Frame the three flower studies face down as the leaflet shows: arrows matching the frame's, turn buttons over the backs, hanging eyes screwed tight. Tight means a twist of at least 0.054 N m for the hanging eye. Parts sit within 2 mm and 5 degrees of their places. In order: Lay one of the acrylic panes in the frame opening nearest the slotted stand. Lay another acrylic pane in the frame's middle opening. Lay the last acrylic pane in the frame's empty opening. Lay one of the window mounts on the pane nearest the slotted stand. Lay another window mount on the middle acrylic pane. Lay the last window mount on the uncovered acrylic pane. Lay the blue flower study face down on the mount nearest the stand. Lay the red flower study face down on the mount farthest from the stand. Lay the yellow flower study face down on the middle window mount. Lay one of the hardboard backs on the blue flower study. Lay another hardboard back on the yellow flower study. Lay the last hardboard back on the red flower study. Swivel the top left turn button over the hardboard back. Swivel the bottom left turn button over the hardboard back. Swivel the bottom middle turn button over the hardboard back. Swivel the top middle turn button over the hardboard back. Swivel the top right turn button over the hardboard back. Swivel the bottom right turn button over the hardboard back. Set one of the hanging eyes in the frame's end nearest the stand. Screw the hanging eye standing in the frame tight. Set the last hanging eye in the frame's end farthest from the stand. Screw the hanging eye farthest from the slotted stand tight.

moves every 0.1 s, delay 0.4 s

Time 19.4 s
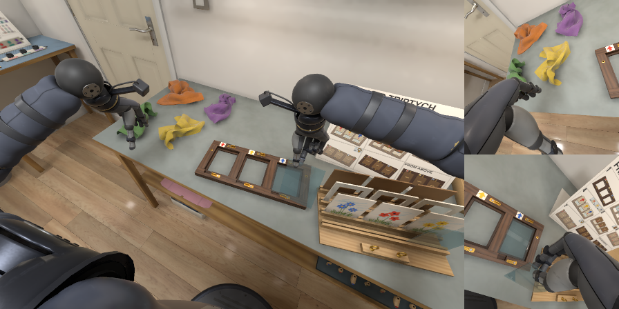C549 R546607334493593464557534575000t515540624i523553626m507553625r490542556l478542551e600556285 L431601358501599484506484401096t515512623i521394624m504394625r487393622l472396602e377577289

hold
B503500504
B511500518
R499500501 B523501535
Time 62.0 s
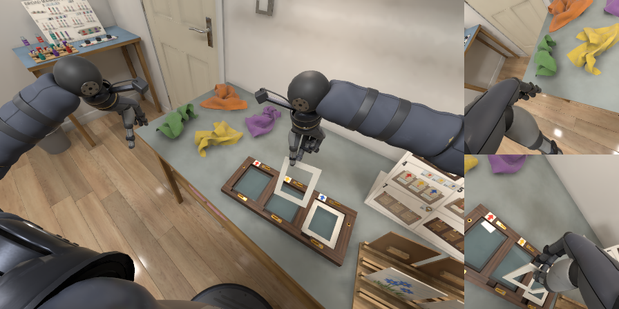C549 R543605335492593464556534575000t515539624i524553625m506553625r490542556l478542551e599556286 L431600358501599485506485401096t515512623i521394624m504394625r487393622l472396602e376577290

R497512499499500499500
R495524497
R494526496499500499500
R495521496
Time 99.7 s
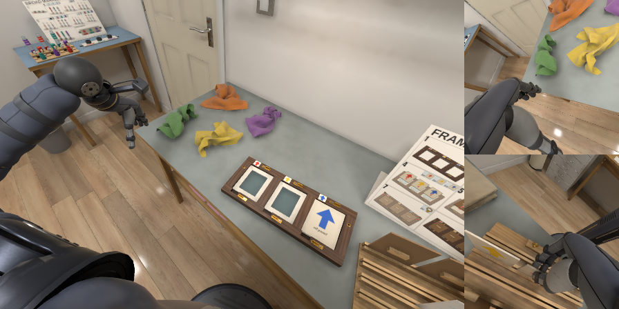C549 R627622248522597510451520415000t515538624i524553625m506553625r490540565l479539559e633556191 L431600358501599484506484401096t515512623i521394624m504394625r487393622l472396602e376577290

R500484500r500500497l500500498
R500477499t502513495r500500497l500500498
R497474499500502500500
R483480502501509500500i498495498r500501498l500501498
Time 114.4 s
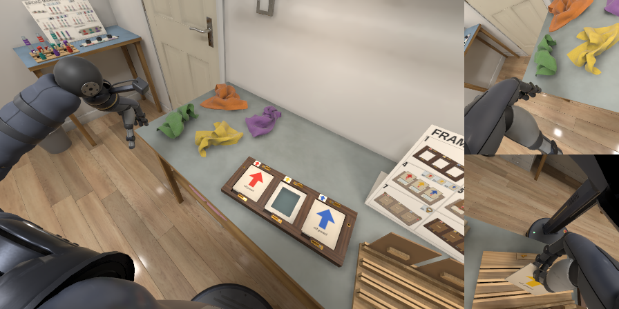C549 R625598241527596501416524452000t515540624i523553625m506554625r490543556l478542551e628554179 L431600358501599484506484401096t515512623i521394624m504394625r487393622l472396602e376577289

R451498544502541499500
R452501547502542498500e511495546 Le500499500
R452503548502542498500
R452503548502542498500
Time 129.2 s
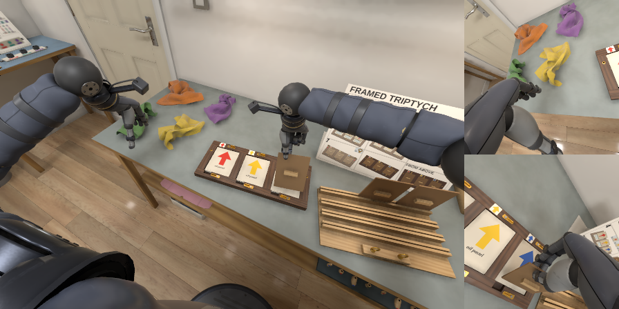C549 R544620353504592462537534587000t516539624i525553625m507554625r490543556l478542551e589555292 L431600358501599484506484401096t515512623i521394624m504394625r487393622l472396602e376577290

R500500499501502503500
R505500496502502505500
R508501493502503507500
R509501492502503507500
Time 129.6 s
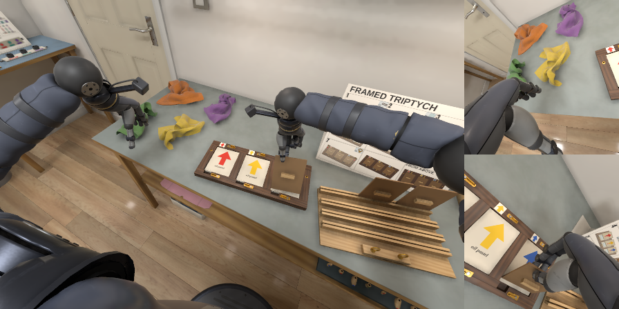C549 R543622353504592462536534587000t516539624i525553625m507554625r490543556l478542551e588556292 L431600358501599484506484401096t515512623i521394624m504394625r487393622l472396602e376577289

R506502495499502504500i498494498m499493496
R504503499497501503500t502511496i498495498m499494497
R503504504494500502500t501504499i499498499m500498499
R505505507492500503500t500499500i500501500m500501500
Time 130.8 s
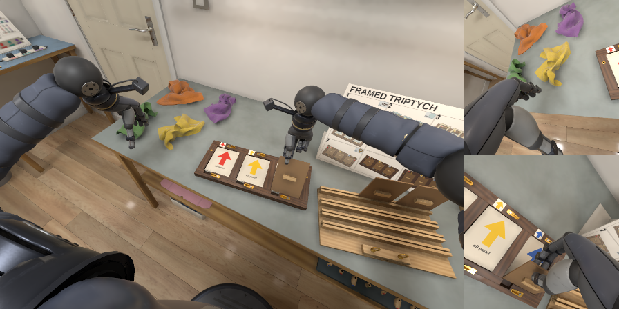C549 R548626354485587452533550580009t515535625i525558625m507558625r490543556l478542551e592562290 L431600358501599484506484401096t515512623i521394624m504394625r487393622l472396602e377577289

R503530511503500499500r500501503l500500502
R504530509506500498500r500501504
R504520508505500498500
R504507510504500499500r500500502l501500502
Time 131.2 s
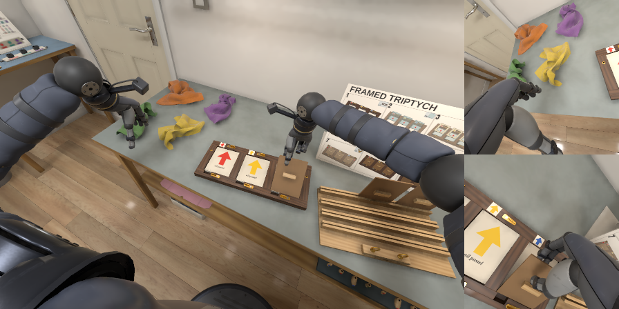C549 R549633358483587453531550581021t515529625i524564625m507565625r490541561l479539555e589567291 L431600358501599485506485401096t515512623i521394624m504394625r487393622l472396602e376577289

R503501510503500499500r500499501
R503500509503500499500t500502500i500497500m500498500r500499501l501500502
R503501507t500506499i500499500l500500501
Rt500510498i500497499m499496499r500500497l500500498
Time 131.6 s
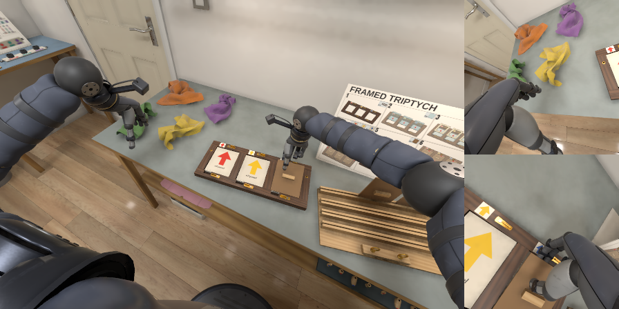C549 R551645363485589458532545583030t515525625i524570625m507569625r490541564l478539557e586572291 L431600358501599485506484401096t515512623i521394624m504394625r487393622l472396602e376577289

R499501496t500503500i500497500m500497500r500499500l500500501
R497501489t500501500i500499500m500499500l500500501
R501501477503500499500t500504499i500497500m500497499r500500499l500500499
R505501468505500498500t500499500i500501500m499500500r500500501l501500500e538493483
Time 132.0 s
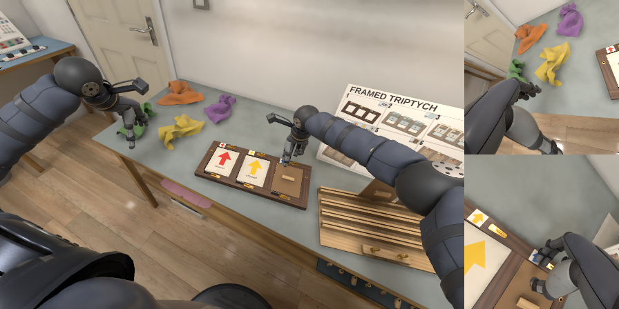C549 R553645367486591461532542585026t515526624i524568625m507568625r490541566l479539559e584573292 L431600358501599484506484401096t515512623i521394624m504394625r487393622l472396602e377577289

R505501476t500504499i500498499m500498499r500501500l501500499
R502500491t500496501i500499500m500500501r500500502l500500501
Rt500502500m500499500r500501500
Rt501506499i500497500m500497500r500500497l500501498
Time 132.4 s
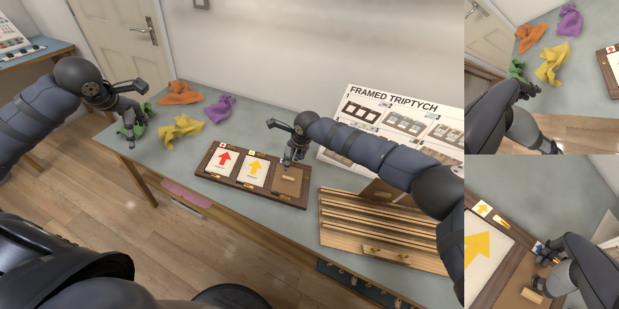C549 R553646360487592464533539586017t515533623i524565625m506564624r490540565l478539558e590572289 L431600358501599484506484401096t515512623i521394624m504394625r487393622l472396602e377577289

R501499500t500498501i500500501m500501501r500500501l500500501
R509491496501500500500r500500501
R518482492502500500500t499494501l500500501
R531475486506499498500
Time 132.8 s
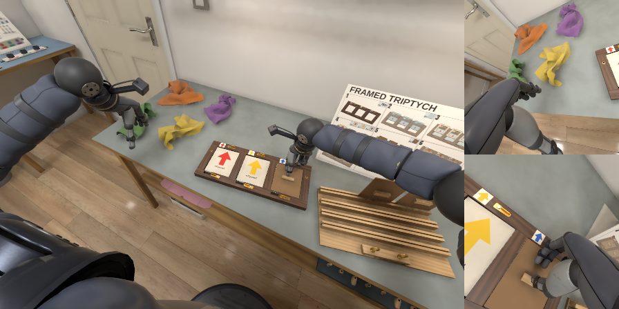C549 R553646356487593465533537587016t515532624i524564625m506564625r490540566l478539559e596571286 L431600358501599484506484401096t515512623i521394624m504394625r487393622l472396602e377577289

R541472481510498496500l501500500
R548471477513497496500e547480460
R549471476514497496500e544480455
R549471477514497496500
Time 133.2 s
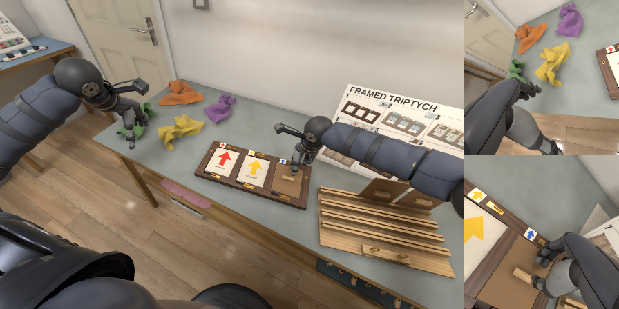C549 R559641354488594467533535588019t515530624i524564626m506564626r490540566l478539559e600569284 L431600358501599484506484401096t515512623i521394624m504394625r487393622l472396602e376577289

R548471477514497495500
R549472477514497495500
R549473477514497496500
R550479477513497497500
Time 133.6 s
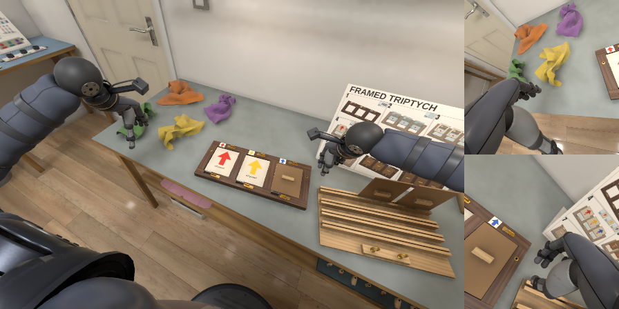C549 R576630346495599484531517593020t515530624i524564626m506565626r490541566l479539560e619561267 L431600358501599484506484401096t515512623i521394624m504394625r487393622l472396602e376577289

R548486477512498497500e514498443
R537496483508499498500e507498461
R522502490
R510503497
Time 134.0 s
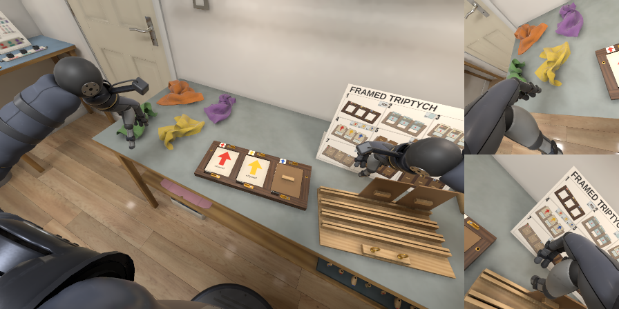C549 R598618337502600505527494596020t515530624i524564626m506565626r490541566l479539560e633558243 L431600358501599484506484401096t515512623i521394624m504394625r487393622l472396602e376577289

hold
hold
hold
hold
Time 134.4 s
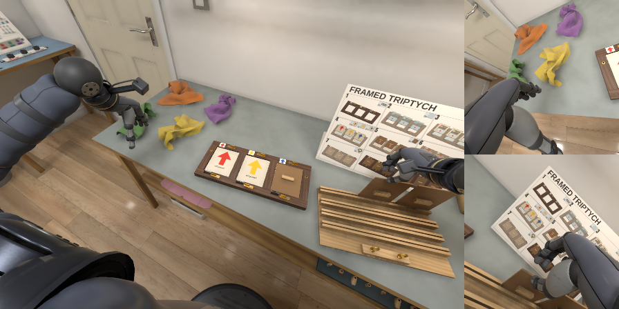C549 R614615330505598517525482595020t515530624i524564626m506565626r490541566l479539560e636557225 L431600358501599485506485401096t515512623i521394624m504394625r487393622l472396602e376577290

R500500500
R500504500t500501500i500498499m500498499
R500512500t501506499i500496499m500496499r500500499l500500499
R500517500t500501500i500499500m500499500r500499500l499500500
R500516499t500505499i500497500m500497499r500500499l500500499
R500511499t500501500m500497500r500500501l500500501
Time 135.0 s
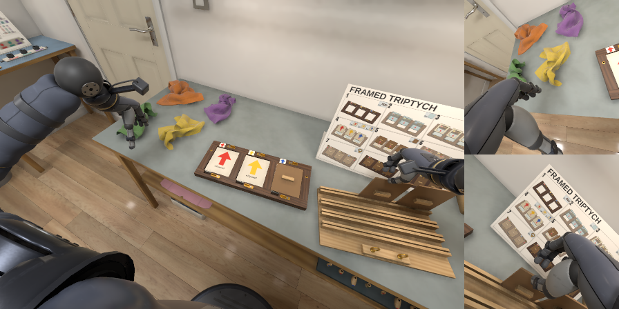C549 R614615330505598517525482595020t515530624i524564626m506565626r490541566l479539560e637557225 L431600358501599484506484401096t515512623i521394624m504394625r487393622l472396602e376577289

R500505500t500502500i500495500m500495500
Rt500502501i500496500
Ri500496500m500496500
Rt500503500i500495500m500495500
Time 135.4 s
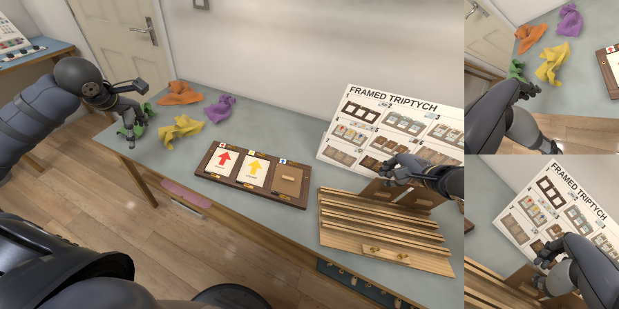C549 R614621330504598517525482595014t515533624i524562625m506562625r490540566l478539559e636559225 L431600358501599484506484401096t515512623i521394624m504394625r487393622l472396602e376577289

Rt500505500
Ri500495500m500495500
Rt500502499i500499499m500499499
Rt500507497i499497498m500497498r500500498l500500498
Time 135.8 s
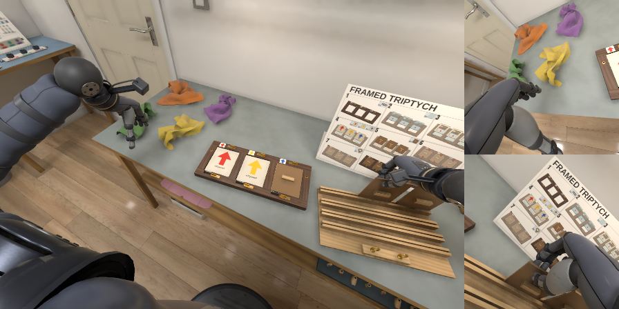C549 R614623330504598517525482595006t515535624i524556625m506557625r490540566l479539560e636560225 L431600358501599484506484401096t515512623i521394624m504394625r487393622l472396602e376577289

Rt501513495i498495498m499495497r500500497l501500497
Rt501514495i498494498m499494497
Ri498493498r500500497l501501497
Rm500493497r500500497
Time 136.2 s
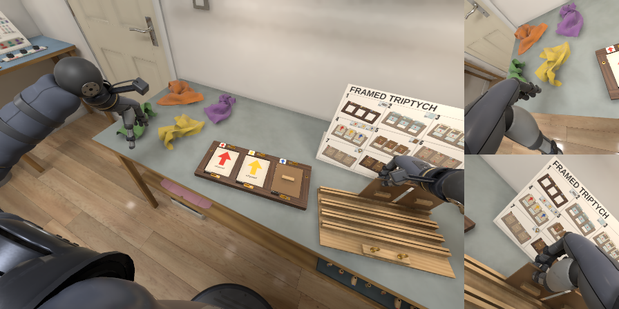C549 R614622330505598517525482595001t515537625i524553626m506553626r490540566l479539560e636560225 L431600358501599484506484401096t515512623i521394624m504394625r487393622l472396602e376577289

Ri499493497r500500497l500500498
Rm500494497r500500497l500500498
R500495500
R500488500r500500497l500501498
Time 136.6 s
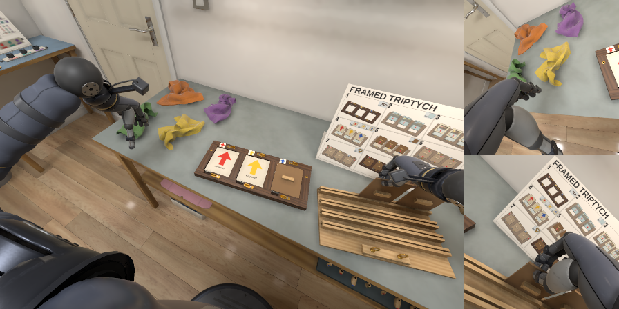C549 R614623330505598517525482595000t515539624i523553625m506553625r490540563l479539557e636560225 L431600358501599484506484401096t515512623i521394624m504394625r487393622l472396602e376577289

R499480499
R499474499i498494498r500501498l500501498
R491475497498501500500
R476482495495503500500
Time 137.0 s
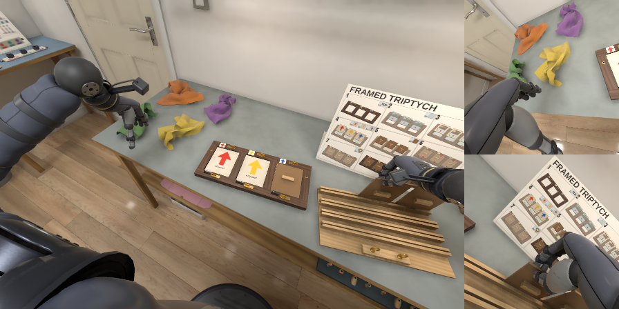C549 R614622330504598517525482595000t515538624i524552625m506553625r490540560l479540554e636560225 L431600358501599484506484401096t515512623i521394624m504394625r487393622l472396602e376577289

R458490497491505500500r499501499l500501499e495490531 Le500500500
R444493505487508501500e489488554
R436495510485510501500e479488571
R433496511485511501500r500502499e470488575
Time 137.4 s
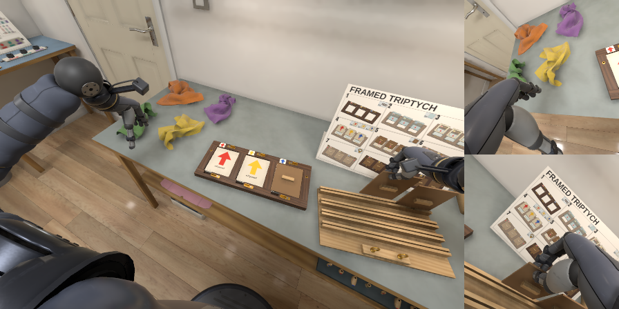C549 R613612329505599516526483595000t515538624i523553625m506553625r491541557l478541552e637557224 L431600358501599484506484401096t515512623i521394624m504394625r487393622l472396602e376577290

R433496511485510502500e463489571
R434496510485510503500e457491565
R435496510485510503500
R435496510486510503500
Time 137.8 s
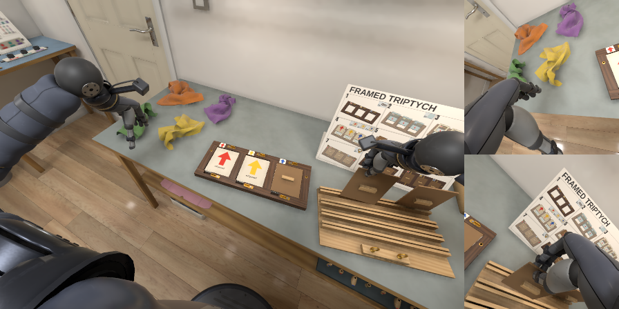C549 R591610330504600499536500593000t515538624i523553625m506553625r490542556l478542551e632553245 L431600358501599485506485401096t515512623i521394624m504394625r487393622l472396602e376577289

R443497508488509503500
R458498506491506502500
R477499503495503501500
R492499501498501501500
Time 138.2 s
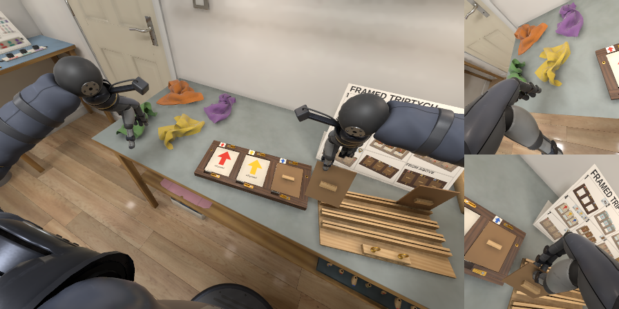C549 R563607333498597477550521584000t515538624i523553625m506553625r490543556l478542551e615548273 L431600358500599485506485401096t515512623i521394624m504394625r487393622l472396602e376577290

hold
hold
R500500500
B503500505
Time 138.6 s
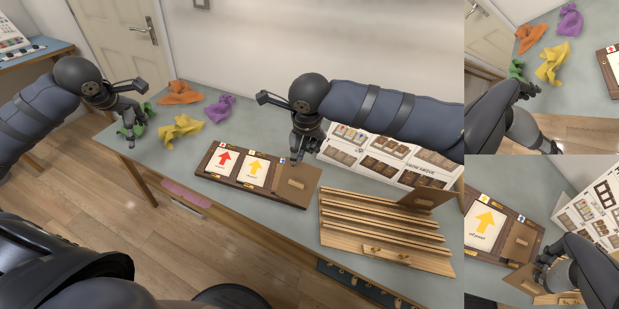C549 R545606336493593464556533576000t515538624i523553625m506553625r490543556l478542551e599549286 L431600358501599484506484401096t515512623i521394624m504394625r487393622l472396602e377577289

B511500518
B522501536
R499501503 L499501502 B531501551
L498502503 B536502559
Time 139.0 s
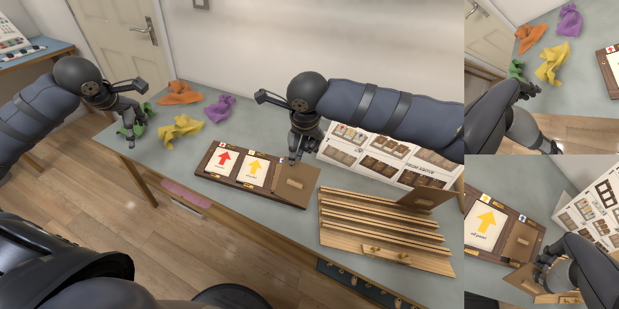C549 R543606336492593464557534575000t515538624i523553625m506553625r490543556l478542551e598549286 L431600358501599484506484401096t515512623i521394624m504394625r487393622l472396602e376577289

B537502561
L499500499 B533502555
B525501540
B515500522
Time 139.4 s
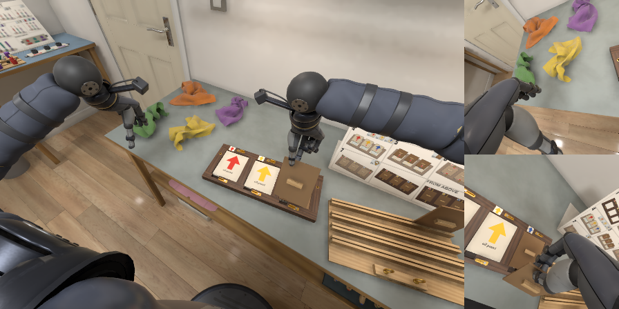C549 R543606336492593464556534575000t515538624i523553625m506553625r490543556l478542551e598549287 L431599358501599485506485401096t515512623i521394624m504394625r487393622l472396602e376577290

L502498498
R502499497
hold
hold
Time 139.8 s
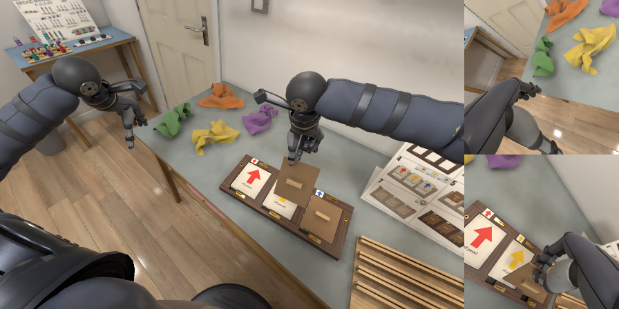C549 R543606336492593463557534575000t515538624i523553625m506553625r490543556l478542551e598549286 L431600357501599484506484401096t515512623i521394624m504394625r487393622l472396602e377577288

hold
hold
hold
hold
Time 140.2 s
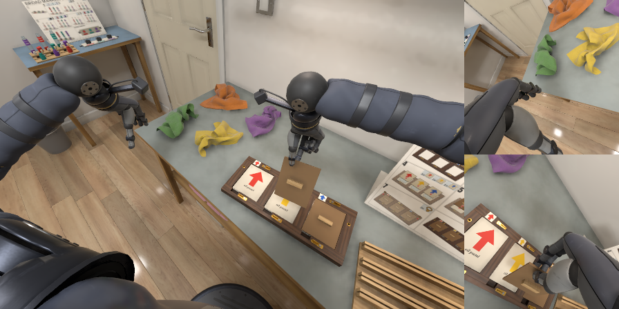C549 R543606336492593464557534575000t515538624i523553625m506553625r490543556l478542551e598549287 L431600358501599485506485401096t515512623i521394624m504394625r487393622l472396602e376577290

R497511497501499500500
R495523496
R495525495501498500500
R496520496
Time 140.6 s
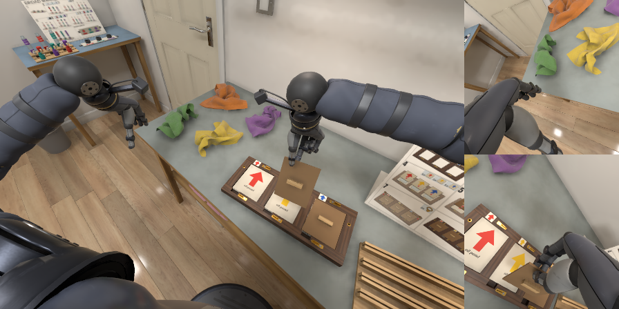C549 R543606336492593464557534575000t515538624i523553625m506553625r490543556l478542551e598549286 L431600358501599484506484401096t515512623i521394624m504394625r487393622l472396602e376577289

R497516497501499500500
R498513499
R497512500500500501500
R496512499499500501500
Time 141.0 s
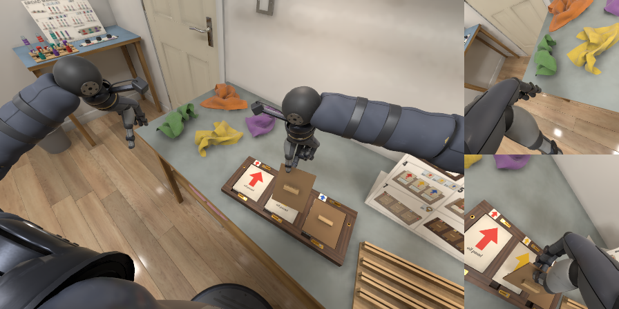C549 R542613334493593465555533577000t515538624i523553625m506553625r490543556l478542551e598553286 L431600358501599484506484401096t515512623i521394624m504394625r487393622l472396602e376577289

R495508499499500501500
R495504500
R495502502
R496501502501501501500
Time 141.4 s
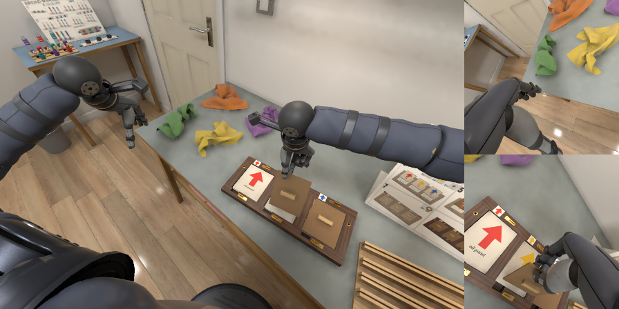C549 R540620334493593465554533577000t515538624i523553625m506553625r490543556l478542551e598557287 L431600358501599484506484401096t515512623i521394624m504394625r487393622l472396602e376577289

R501500499502502503500
R505500495503503505500
R507501491504503506500e517500489
R506501490504503505500
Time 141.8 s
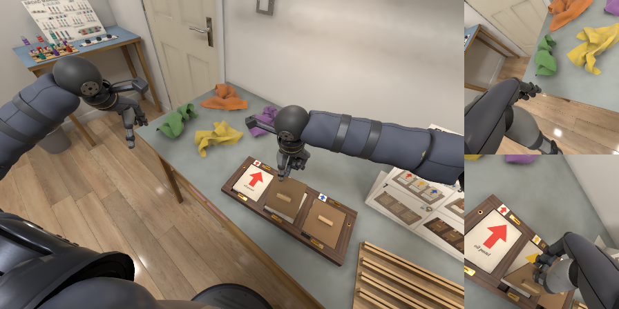C549 R538622334492593464554534577000t515538624i523553625m506553625r490543556l478542551e596559288 L431600358501599484506484401096t515512623i521394624m504394625r487393622l472396602e376577289

R504501493501502504500
R503502498497500504500t502510497i499496498m499496498
R505504503494500504500t501503499i500498499m500498499
R506505505493500505500t500499500i500501500m500501500
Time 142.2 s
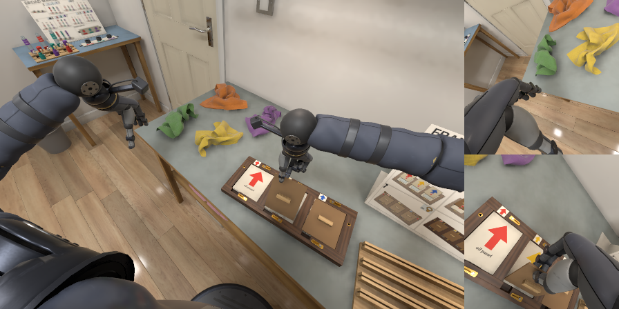C549 R539623333486594468555534576000t515538624i523553625m506553625r490543556l478542551e601560285 L431600358501599484506484401096t515512623i521394624m504394625r487393622l472396602e376577289

R506505505493500505500t500498500i500502500m500502500
R506506505494500504500t500497500i500504500m500504500
R505506505497501504500t500496500i500504500m500504500
R505507506499501503500i500506500m500505500r500499502l500499501
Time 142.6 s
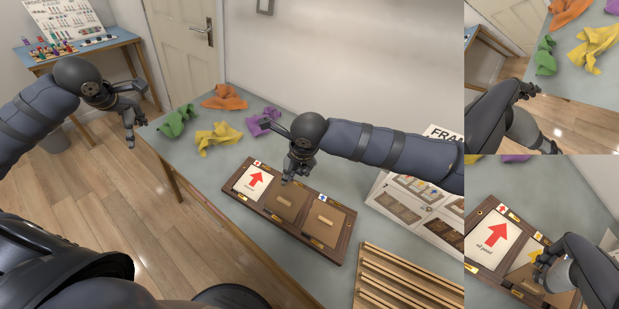C549 R541624331479592467554539575000t515538624i523553625m506553625r490543556l478542551e604561282 L431600358501599484506484401096t515512623i521394624m504394625r487393622l472396602e376577289

R507512508500501502500t500492500i500510500m500510500r500496504l501498505
R508517511t500498500i500505500m500505500r500498506l500499504
R509522512500500500500t500493500i500508500m500508500r500499503l501497504
R508525511m500505500r500500502l501498503
